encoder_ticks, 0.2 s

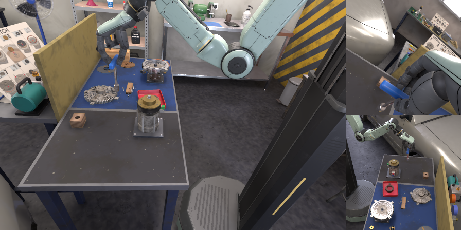R joints -2 14 112 7 -89 -10, 633 63 311, 2 0 -100, 97 24 2, 12, tips 20 39 148, 31 69 150, 9 70 149, -14 51 67. Torso joints 836. Base. Camera 291 645 582, 14 -78 -61, -96 -25 9
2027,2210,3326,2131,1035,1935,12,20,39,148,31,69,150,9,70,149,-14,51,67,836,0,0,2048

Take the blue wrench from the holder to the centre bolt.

2043,2141,3425,2132,995,1942,0,22,56,142,29,60,147,7,61,146,-14,51,67,836,0,0,2048
